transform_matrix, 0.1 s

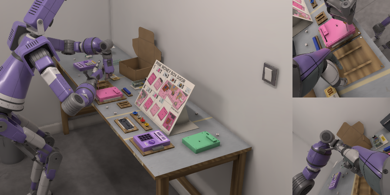R 422 16 158, -10 100 -1, 99 10 9, 0, tips 66 95 80, 23 44 59, 6 42 51, -12 42 48. L 530 81 68, -5 57 -82, -8 82 57, 18, tips 15 -24 124, 15 -70 125, 7 -43 74, -10 -40 66. Base. Camera -325 -2287 1122, 40 81 -44, 90 -44 0
right matrix: -0.086 0.991 -0.099 0.422 0.005 0.100 0.995 0.016 0.996 0.085 -0.013 0.158; gripper: 0.000; thumb: 0.066 0.095 0.080; index: 0.023 0.044 0.059; middle: 0.006 0.042 0.051; ring: -0.012 0.042 0.048
left matrix: -0.996 -0.077 -0.051 0.530 -0.092 0.815 0.571 0.081 -0.003 0.574 -0.819 0.068; gripper: 0.018; thumb: 0.015 -0.024 0.124; index: 0.015 -0.070 0.125; middle: 0.007 -0.043 0.074; ring: -0.010 -0.040 0.066
base: 0.000 0.000 0.000

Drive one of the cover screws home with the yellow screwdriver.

right matrix: -0.069 0.994 0.088 0.434 -0.005 -0.088 0.996 0.017 0.998 0.068 0.011 0.154; thumb: 0.065 0.095 0.080; index: 0.023 0.048 0.056; middle: 0.005 0.047 0.052; ring: -0.013 0.044 0.047
left matrix: -0.996 -0.077 -0.051 0.531 -0.092 0.815 0.572 0.081 -0.003 0.574 -0.819 0.068; index: 0.015 -0.069 0.125; middle: 0.007 -0.043 0.075
